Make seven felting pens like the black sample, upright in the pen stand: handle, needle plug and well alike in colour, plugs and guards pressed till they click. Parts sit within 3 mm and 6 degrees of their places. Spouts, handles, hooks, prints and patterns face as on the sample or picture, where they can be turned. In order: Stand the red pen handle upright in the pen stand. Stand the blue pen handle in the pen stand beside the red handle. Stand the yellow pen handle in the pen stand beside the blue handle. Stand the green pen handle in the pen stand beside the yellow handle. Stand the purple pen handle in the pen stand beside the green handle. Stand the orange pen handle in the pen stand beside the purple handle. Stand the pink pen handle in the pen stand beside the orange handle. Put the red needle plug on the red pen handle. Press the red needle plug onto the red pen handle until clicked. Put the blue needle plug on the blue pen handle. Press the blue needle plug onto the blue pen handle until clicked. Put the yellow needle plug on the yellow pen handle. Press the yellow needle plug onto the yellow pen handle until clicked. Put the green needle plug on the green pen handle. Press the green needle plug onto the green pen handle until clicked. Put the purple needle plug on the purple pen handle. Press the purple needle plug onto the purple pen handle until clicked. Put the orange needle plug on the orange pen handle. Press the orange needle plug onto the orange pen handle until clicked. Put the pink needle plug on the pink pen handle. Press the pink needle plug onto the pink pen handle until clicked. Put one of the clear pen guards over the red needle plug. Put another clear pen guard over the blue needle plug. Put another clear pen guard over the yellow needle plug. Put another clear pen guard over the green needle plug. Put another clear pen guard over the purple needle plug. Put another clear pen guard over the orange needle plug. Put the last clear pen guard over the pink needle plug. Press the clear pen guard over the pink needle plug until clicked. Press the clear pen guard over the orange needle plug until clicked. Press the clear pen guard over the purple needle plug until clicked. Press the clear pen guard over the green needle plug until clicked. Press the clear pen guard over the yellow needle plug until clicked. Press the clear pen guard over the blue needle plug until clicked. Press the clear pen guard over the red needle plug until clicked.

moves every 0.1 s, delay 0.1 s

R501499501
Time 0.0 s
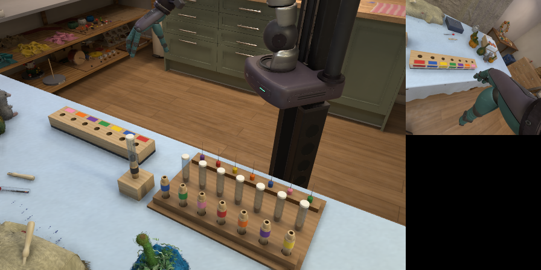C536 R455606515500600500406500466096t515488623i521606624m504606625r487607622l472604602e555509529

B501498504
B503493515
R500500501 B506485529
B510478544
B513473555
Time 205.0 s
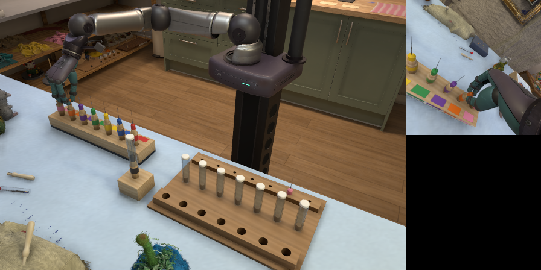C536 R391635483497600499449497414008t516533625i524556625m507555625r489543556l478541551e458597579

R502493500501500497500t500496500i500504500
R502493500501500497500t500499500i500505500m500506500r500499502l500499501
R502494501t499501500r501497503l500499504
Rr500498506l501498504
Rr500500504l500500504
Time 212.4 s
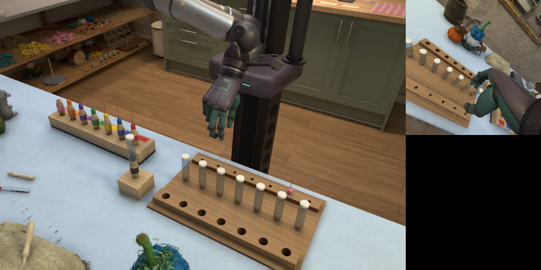C536 R520623422500600500449500414045t515517624i524577626m506577625r490541566l478539560e468558504

R566509470e542504437
R566510470e545507440
R564511471e546510445
R560513473e547513450
R549516479
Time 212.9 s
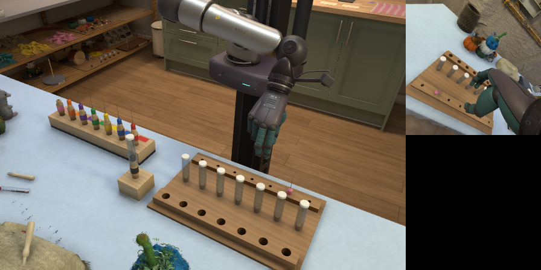C536 R544627411500600500449500414045t515517624i524577626m506577625r490541566l478539560e483560484

R537518485
R521518491
R510516497
R503512500
R500508501
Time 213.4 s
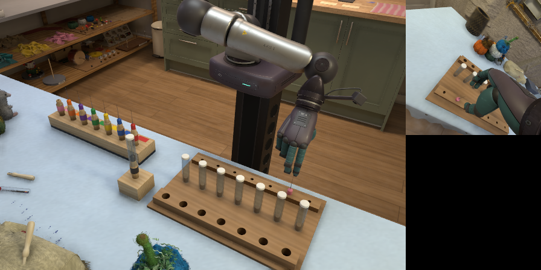C536 R559635404500600500449500414045t515517624i524577626m506577625r490541566l478539560e495565472

hold
hold
hold
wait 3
R499500503
R498500503
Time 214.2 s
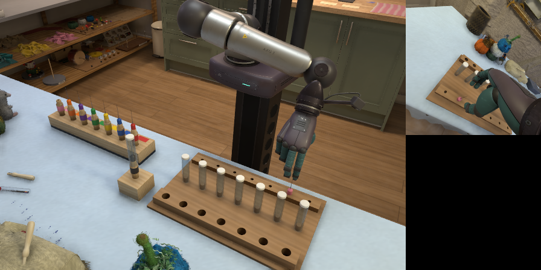C536 R559637404500600500449500414045t515517624i524577626m506577625r490541566l478539560e495565472

hold
R499499502
hold
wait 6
R500508501t500505500i500495500m500495500e499508497
R500518501e499513495
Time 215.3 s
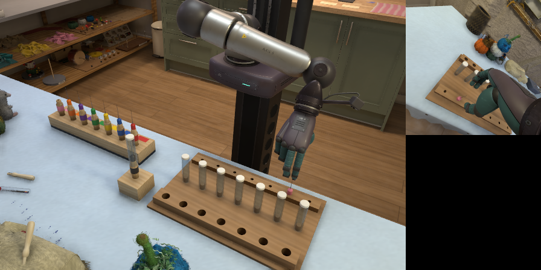C536 R558637404500600500449500414043t515518624i524576626m506576625r490541566l478539560e494565472

R500530501t500505500i500494500m500495500e501518492
R500537501t500504500i500494500m500495500e502520491
R500537502t500504500i500494500m500495500e501520492
R500534502t500504500i500494500m500495500
R500526501t500504500i500494500m500495500
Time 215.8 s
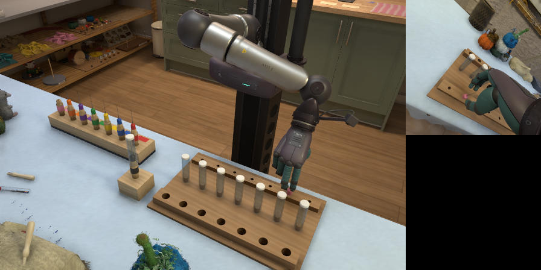C536 R558651404500600500449500414027t515525624i524566626m506568625r490541566l478539560e495573468

R500519501t500504500i500494500m500495500
Rt500505500i500494500m500495500
Rt500505500i500494500m500495500
Rt500505500i500494500m500495500
Rt500505500i500494500m500495500
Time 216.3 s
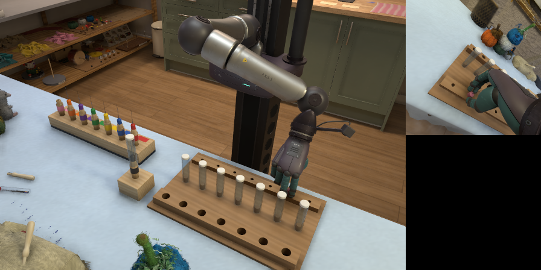C536 R558656404500600500449500414012t515532625i524557626m506560625r490541566l478539560e495575467

Rt500505500i500494500m500495500
Rt500501500m500495500
R500497502i499499499m500495500
R500494502t500507498i499495498m500498499l501500499
R500490502t501514496i498493498m500497498r500500498l501500498
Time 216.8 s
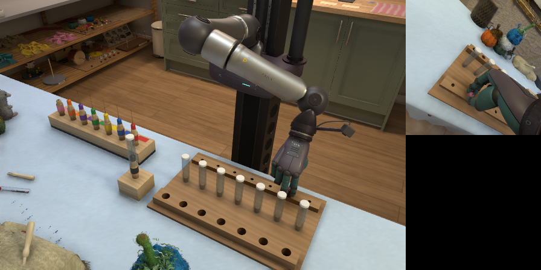C536 R558656404500600500449500414007t515532625i524554626m506555626r490541566l478539560e495575468

R499483502r500500497l501500497
R496473503i498493497m500496497e494488507
R490463506t501511497r500500497l501500497e489482513
R477456512t502511497r500500497e479477523
R464454519l500500498e469473534
